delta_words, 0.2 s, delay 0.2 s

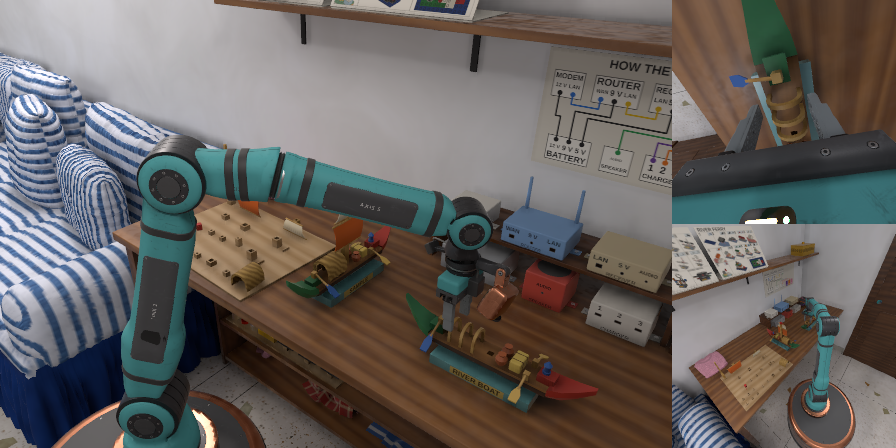R 250 721 905, 1 100 -1, 65 0 76, 58. Base. Camera 1609, 0 48 88, 100 1 0

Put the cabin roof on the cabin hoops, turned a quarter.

R left 63 up 45 away 26 ccw 12 B500500500
